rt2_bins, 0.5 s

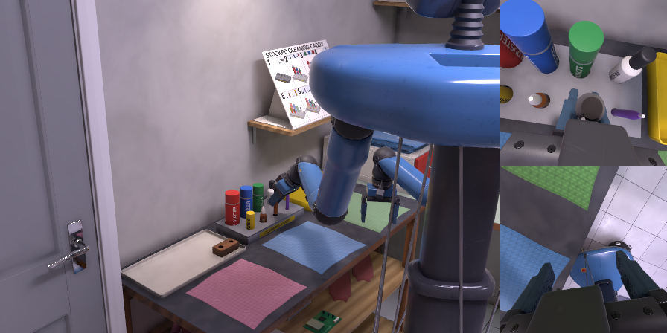R 527 69 92, 0 0 -100, 0 -100 0, 94. L 633 435 93, 36 50 -79, 81 -59 0, 19. Base. Camera -1204 334 938, 93 10 -36, 11 -99 0

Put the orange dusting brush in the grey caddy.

0 128 128 128 128 128 128 0 128 128 114 128 128 128 255 128 128 128
